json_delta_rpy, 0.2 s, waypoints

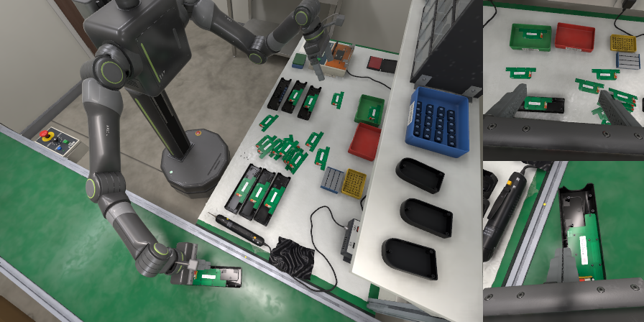R 584 -574 837, 46 20 -87, 39 -92 0, 0. L 698 225 1055, 53 0 -85, 0 -100 0, 110. Camera 754 -542 1623, -26 41 -87, 90 44 -6

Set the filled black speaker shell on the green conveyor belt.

{"right": {"position": {"x": 11.5, "y": -31.1, "z": -15.2}, "rotation": {"roll": -0.5, "pitch": 0.1, "yaw": -6.7}}, "left": {"position": {"x": -0.4, "y": 0.0, "z": 0.3}}}
